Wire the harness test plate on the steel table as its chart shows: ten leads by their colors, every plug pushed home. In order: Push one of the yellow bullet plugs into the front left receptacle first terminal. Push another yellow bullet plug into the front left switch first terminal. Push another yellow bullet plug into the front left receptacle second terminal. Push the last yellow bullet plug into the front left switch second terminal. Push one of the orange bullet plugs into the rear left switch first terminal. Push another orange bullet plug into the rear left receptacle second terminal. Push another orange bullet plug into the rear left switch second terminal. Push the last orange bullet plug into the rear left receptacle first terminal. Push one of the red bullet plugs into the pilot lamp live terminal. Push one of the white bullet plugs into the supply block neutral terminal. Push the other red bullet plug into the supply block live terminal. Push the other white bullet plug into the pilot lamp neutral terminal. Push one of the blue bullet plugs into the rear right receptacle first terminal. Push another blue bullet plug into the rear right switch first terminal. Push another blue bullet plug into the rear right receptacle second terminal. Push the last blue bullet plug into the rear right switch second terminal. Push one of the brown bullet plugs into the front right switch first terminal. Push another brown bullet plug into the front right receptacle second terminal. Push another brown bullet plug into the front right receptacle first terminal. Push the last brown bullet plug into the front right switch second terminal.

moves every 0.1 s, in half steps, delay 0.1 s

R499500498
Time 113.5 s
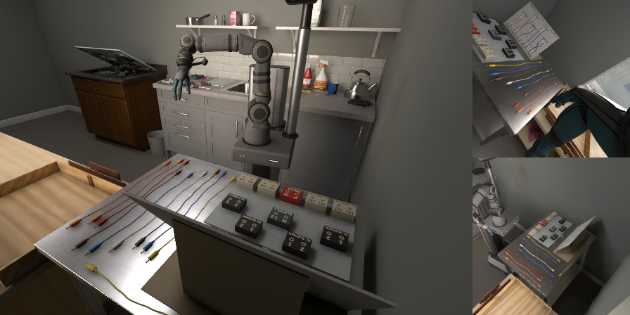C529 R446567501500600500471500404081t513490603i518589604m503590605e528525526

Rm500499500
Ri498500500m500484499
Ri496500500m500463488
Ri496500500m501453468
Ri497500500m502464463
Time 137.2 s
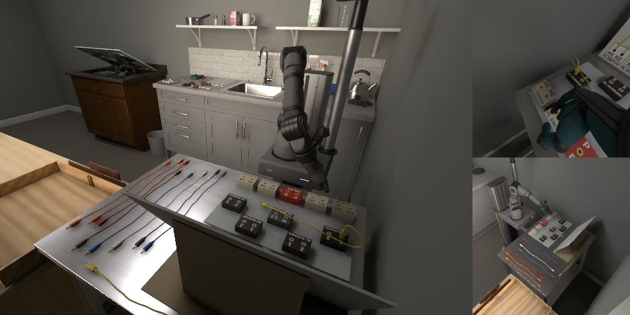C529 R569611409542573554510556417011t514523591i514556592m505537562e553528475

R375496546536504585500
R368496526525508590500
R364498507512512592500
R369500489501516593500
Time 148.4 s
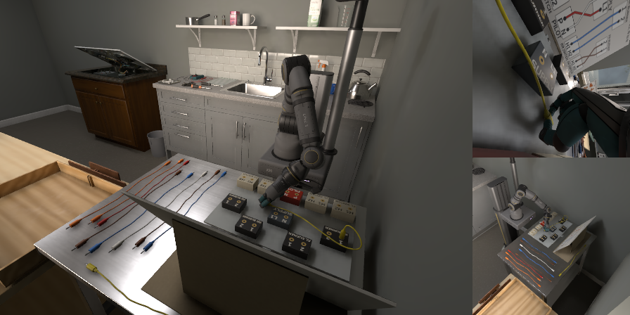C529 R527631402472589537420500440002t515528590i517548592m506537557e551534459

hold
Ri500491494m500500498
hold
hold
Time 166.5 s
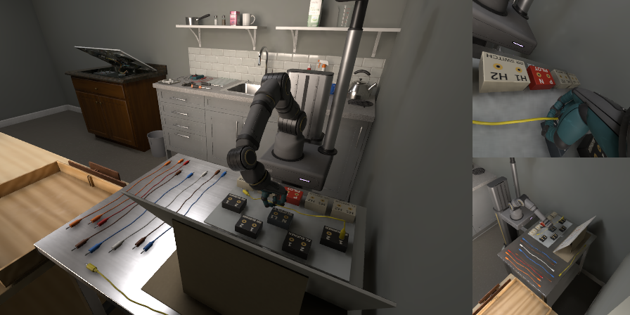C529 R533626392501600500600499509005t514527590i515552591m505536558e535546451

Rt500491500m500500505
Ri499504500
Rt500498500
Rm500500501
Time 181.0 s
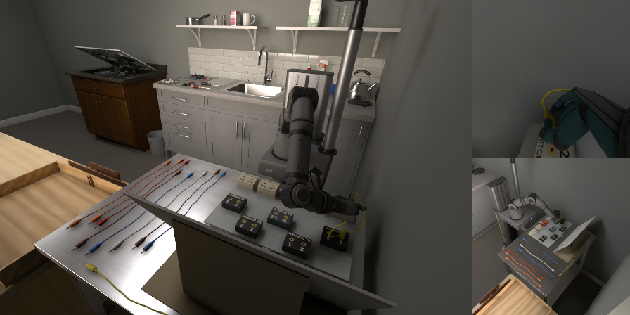C529 R592620389559548565574500433001t515530590i516548593m505538553e555553437

R496502498484500512500
R496504498488500504500
R496506498490500497500
R496508498493500493500
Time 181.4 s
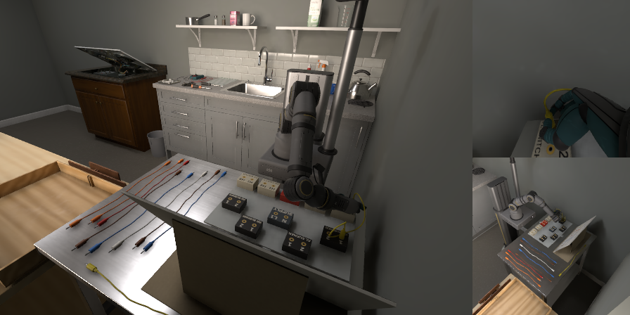C529 R592620389557555561574498433001t516530590i516548593m505538553e556551439

R496510498493500493500
R496510498494500492500
R496510501494500495500
R496512501495500494500e501508494
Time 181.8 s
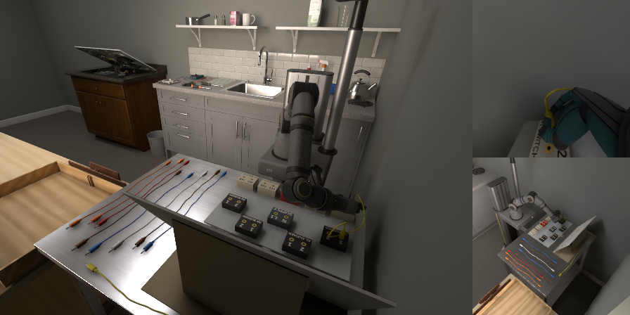C529 R592620389559555559574492433000t517530590i516548592m505538553e555551438

R496512501494500495500
R497514500495500494500
R497514500495500494500
R496514501495502494500
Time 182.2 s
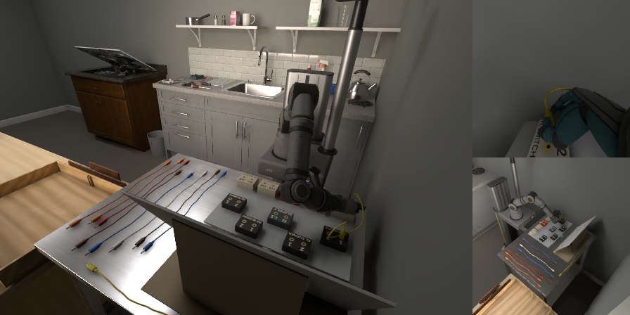C529 R592621389561555557574488434000t518530590i516548592m505538553e555552438

R496512501494500492500
R496510501493500493500
R496512501494500495500
R496514501494500495500
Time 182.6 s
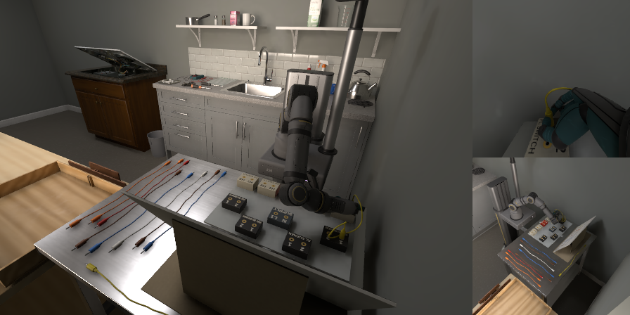C529 R592622389563555555573482434000t519530590i516548592m505538553e554553437

hold
R496516501
hold
hold
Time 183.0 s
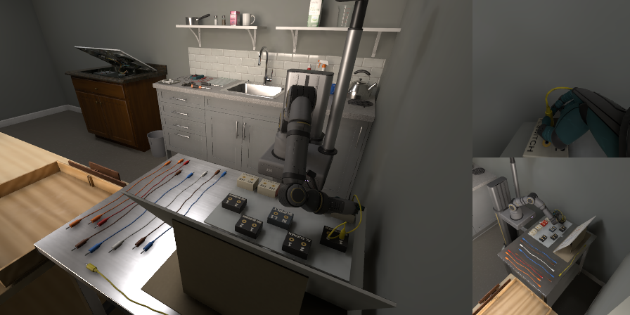C529 R592622389564555554573479435000t519531590i516549592m505538553e553554437

hold
R498506501t499518489
R498500501t498512493i502486491m500500502
Rt496501498i500498497m500500505
Rt495492501i499507499m500499509
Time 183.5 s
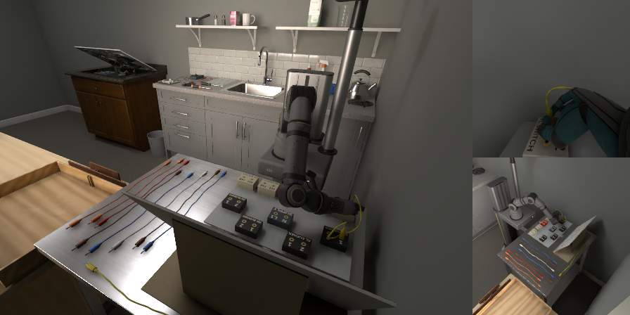C529 R592622389564555554573480435000t520530590i516549592m505537555e553553437

Rt494491502i498508500
Rt495491502i498508500
Rt497495500i499504500m500500502
Ri500501500
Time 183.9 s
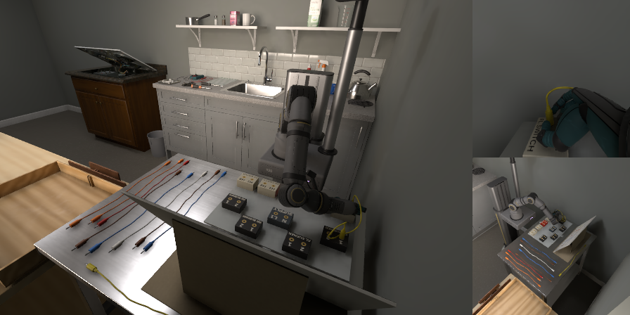C529 R592622389564555554573480435010t515524591i514557591m505536562e554553437

Rt497496500
Ri500499500
hold
Rt497495501
R485496493
R469488481
R456474470
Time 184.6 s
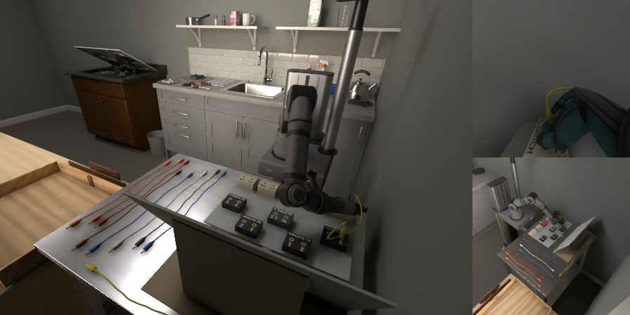C529 R591622389563555554573480435012t515522590i514557591m505536562e553554437

R458462469t498498500
R470460475t501502500
R482472486t502503500
R491484494t502503500
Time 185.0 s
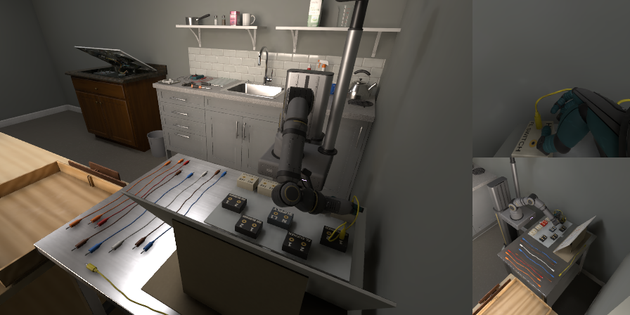C529 R585616384564555554573480435014t513521591i514557591m505536562e551555437

hold
hold
hold
hold
Rt503502501i500502502m500500501
